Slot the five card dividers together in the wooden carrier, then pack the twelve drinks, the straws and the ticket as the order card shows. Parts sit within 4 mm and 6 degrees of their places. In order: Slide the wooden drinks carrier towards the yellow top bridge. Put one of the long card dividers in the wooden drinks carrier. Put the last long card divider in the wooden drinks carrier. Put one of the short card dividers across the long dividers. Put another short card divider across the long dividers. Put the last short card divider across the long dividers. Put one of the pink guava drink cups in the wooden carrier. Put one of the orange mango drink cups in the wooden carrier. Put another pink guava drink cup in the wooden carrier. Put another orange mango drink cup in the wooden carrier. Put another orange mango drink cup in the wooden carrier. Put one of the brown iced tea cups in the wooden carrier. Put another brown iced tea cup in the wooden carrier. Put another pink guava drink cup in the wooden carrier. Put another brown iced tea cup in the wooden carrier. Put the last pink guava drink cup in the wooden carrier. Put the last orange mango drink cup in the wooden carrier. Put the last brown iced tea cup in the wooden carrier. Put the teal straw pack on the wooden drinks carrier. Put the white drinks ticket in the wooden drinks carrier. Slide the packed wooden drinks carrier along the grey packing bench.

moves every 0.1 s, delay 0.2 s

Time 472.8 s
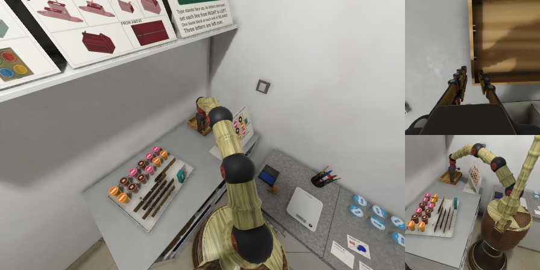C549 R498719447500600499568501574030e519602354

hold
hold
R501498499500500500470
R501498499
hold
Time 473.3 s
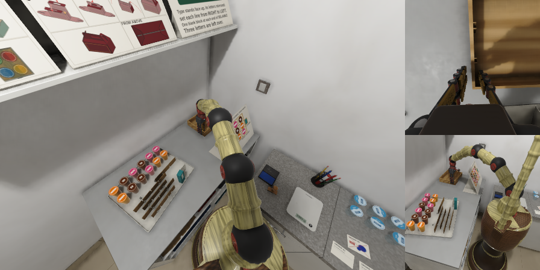C549 R498721447500600500568500574031e519603355

hold
hold
hold
hold
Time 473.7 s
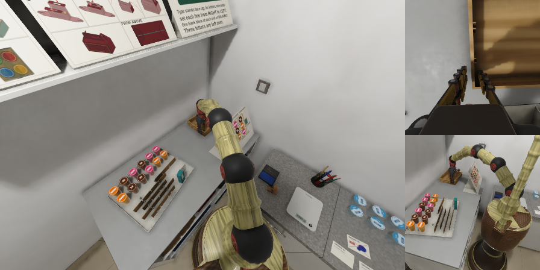C549 R498721447500600500568500574027e519603355

hold
hold
hold
hold
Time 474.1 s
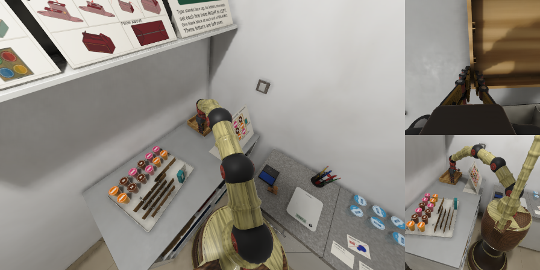C549 R498721447500600500568500574008e519603355

hold
hold
hold
R496498492
R491498485
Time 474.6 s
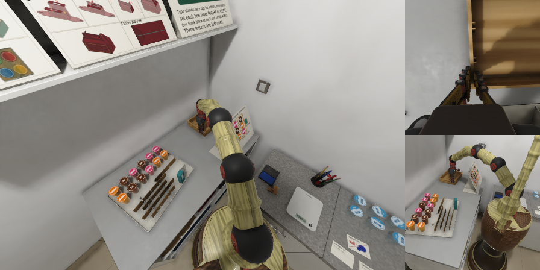C549 R498721447500600500568500573008e519603354

R485498477
R481498471
R480499469
R480499469500499500500
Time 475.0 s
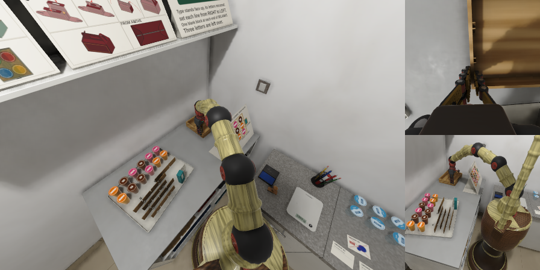C549 R493721440500600500568500573008e516597350

R480499468
R480499470
R480499469
R480499468
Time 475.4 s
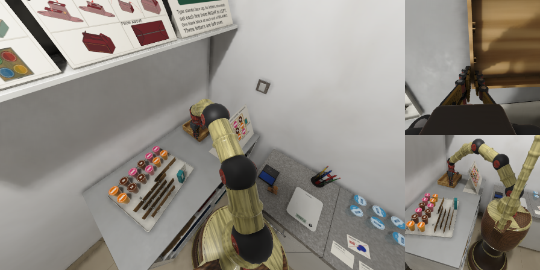C549 R487721430500600501569500572008e513591346

R480499469
R480499470
R480499470
R480499469
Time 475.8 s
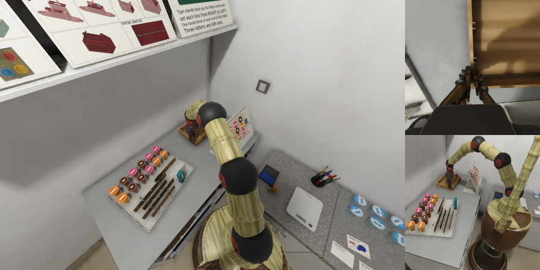C549 R479721419500600501569499573008e509586341

R481499469
R482499470
R484500475
R488500481499498501516
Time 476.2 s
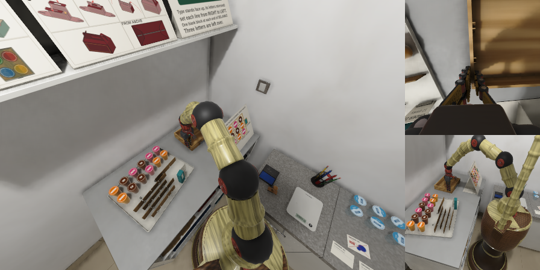C549 R471721407501600501569499573008e505581335

R494500488
hold
R501499498
hold
